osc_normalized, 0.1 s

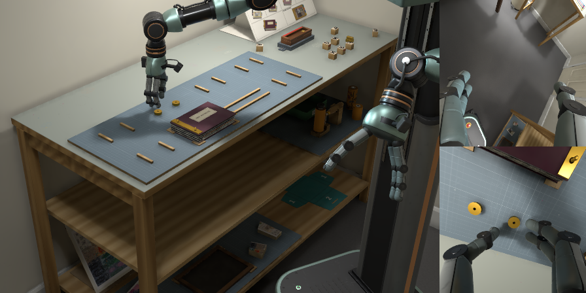R 502 -453 64, 0 0 -100, 66 76 0, 40, tips 0 -29 145, 12 28 146, -12 28 146. L 379 409 282, 55 31 -77, 80 -44 40, 126, tips 0 75 145, 12 -74 147, -12 -74 147. Base. Camera 1074 1240 1008, -36 -77 -53, -91 41 1

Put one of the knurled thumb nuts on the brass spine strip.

[0.006, 0.002, -0.044, 0.000, 0.002, -0.069, 0.37, 0.000, 0.000, 0.000, 0.000, 0.000, 0.000, 0.000, 0.000, 0.000, 0.000, 0.000, 0.000, 0.000, 0.000, 0.000, -1.00, 0.000, 0.000, 0.000, 0.000, 0.000, 0.000, 0.000, 0.000, 0.000, 0.000, 0.000, 0.000]
